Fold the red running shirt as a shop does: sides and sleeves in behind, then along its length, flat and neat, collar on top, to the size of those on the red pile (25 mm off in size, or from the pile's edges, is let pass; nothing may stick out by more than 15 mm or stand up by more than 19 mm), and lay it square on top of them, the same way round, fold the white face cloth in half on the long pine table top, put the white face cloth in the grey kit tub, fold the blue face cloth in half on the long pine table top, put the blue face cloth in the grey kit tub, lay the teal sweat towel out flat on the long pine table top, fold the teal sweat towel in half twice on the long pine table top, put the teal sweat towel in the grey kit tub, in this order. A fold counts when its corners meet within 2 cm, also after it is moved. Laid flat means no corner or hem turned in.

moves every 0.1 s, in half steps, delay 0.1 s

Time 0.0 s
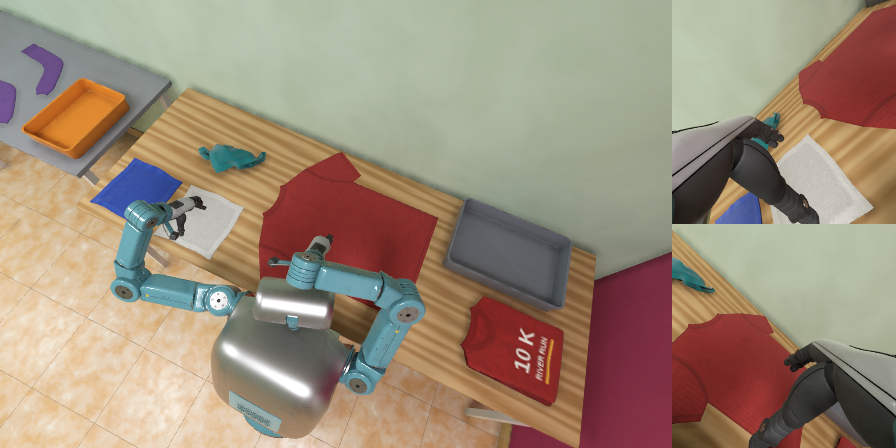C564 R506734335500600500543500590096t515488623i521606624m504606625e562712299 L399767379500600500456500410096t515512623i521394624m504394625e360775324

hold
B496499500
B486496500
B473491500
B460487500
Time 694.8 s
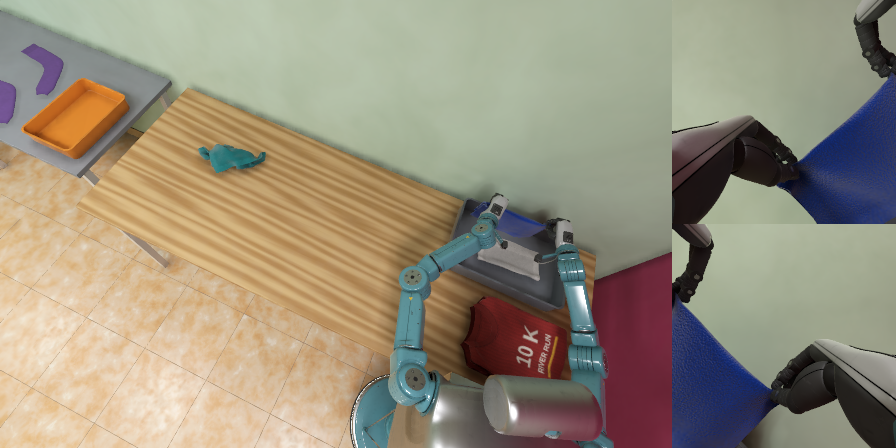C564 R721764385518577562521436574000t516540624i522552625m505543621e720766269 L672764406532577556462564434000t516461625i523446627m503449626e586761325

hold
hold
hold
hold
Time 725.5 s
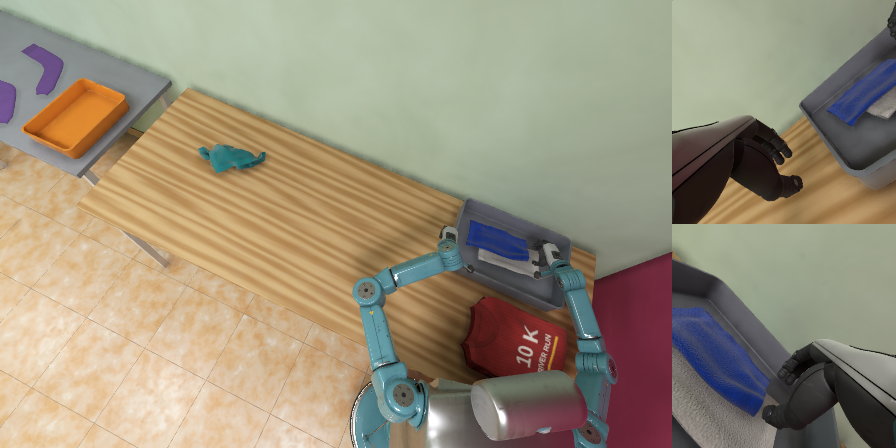C564 R727800370506597525521474594043t515518624i521576625m504576625e733776265 L625783373506599516469517407028t515475624i521431625m504431625e549762316

R509454469494500501500
R507460473494500501500
R507470477
R504478484
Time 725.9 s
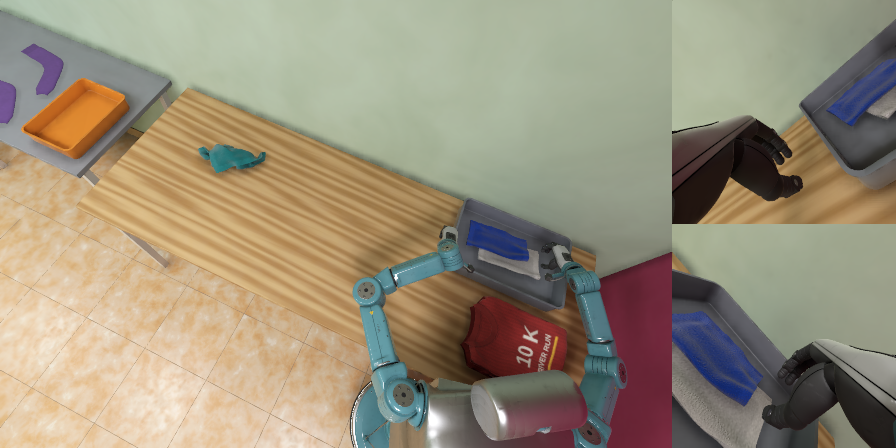C564 R729792364505598522522478595043t515518624i521576625m504576625e737772263 L625783373506599516469517407028t515475624i521431625m504431625e549762316

R503486489498500501500
R501494495
hold
R500500500
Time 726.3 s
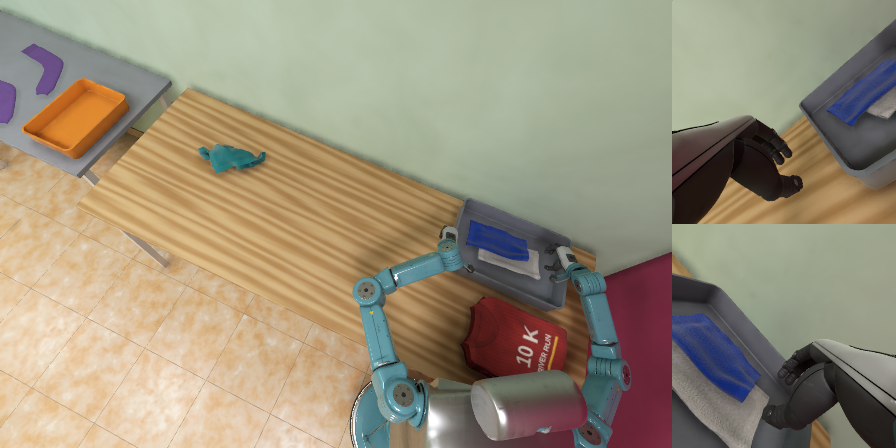C564 R729789361504598521522479595043t515518624i521576625m504576625e739771261 L625783373506599516469517407028t515475624i521431625m504431625e549762316

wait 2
B500502500
B500506499
B499513497
B499521495
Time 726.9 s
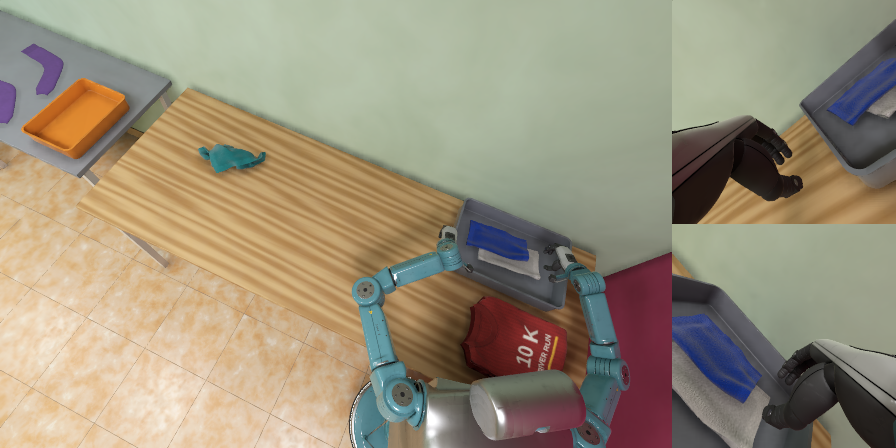C564 R728789361504598521522479595043t515518624i521576625m504576625e738771262 L623783373505599516469517407028t515475624i521431625m504431625e548762316

B498528494
B498535493
B498541491
B498547490
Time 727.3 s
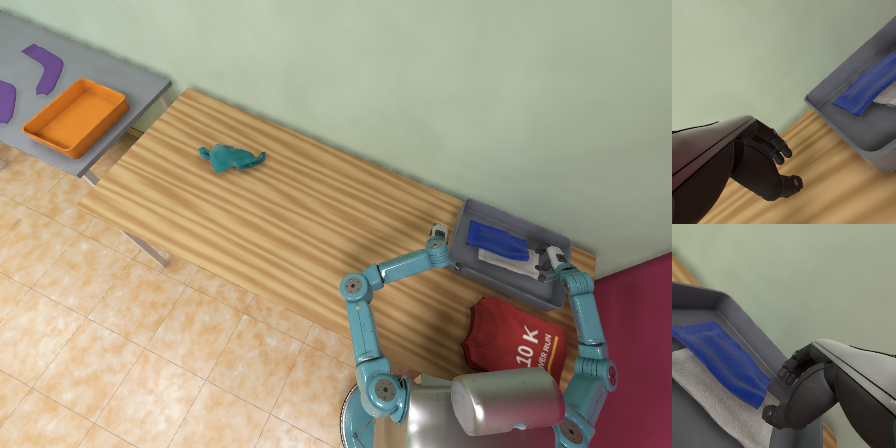C564 R718789361505598520524479595043t515518624i521576625m504576625e727771261 L614783375506599516467517407028t515475624i521431625m504431625e539762319

B497552489
B497556488
B497560486
B497564486
